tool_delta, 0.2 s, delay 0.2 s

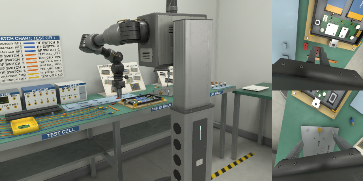R 202 292 1747, 0 100 0, -96 0 28, 100. L -137 370 1514, 0 100 0, 57 0 -82, 13. Base. Camera 434, -1 21 98, 100 4 0

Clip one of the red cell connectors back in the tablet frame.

R500500500 L573557493500500500487 B500500500
